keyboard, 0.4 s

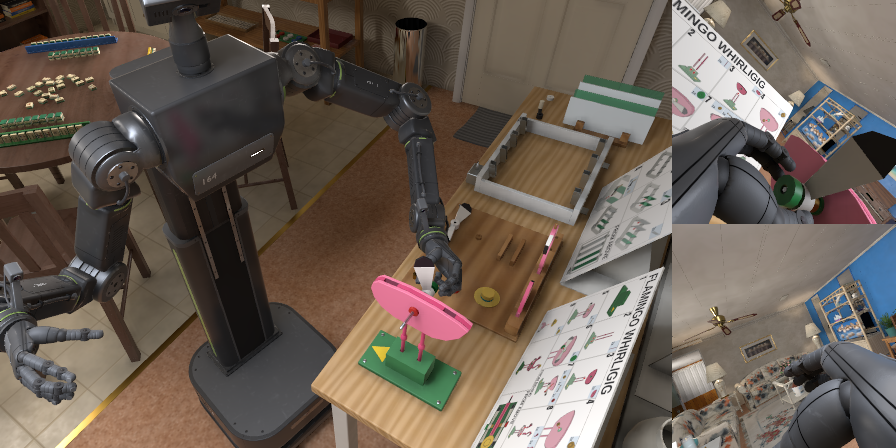R -375 597 365, 97 24 -1, 8 -35 -93, 81, tips 13 -10 103, 18 89 104, 3 90 105, -11 90 102, -24 88 86. L 151 760 604, -56 -1 -83, -83 4 56, 34, tips 13 -16 105, 20 -63 105, 6 -63 105, -9 -34 54, -19 -33 47. Base. Camera 981, -3 70 71, 100 4 0

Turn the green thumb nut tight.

L> s1 x2 thumb 0 -3 0 index 0 2 0 middle 0 3 0 little 1 -1 1
